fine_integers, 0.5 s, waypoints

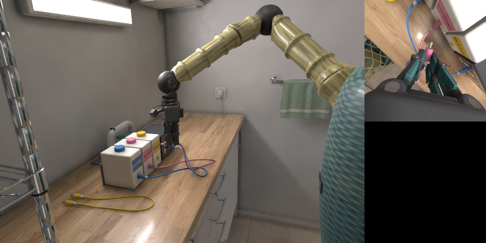R 707 -194 154, 1 1 -100, 65 -76 0, 14. Base. Camera 276 606 502, 41 -87 -29, -91 -42 -5
70744,-19369,15396,-29395,-10923,-212,1420,0,0,0

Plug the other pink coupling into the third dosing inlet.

71979,-37300,10129,-31324,-2725,-222,35,-5,0,-3
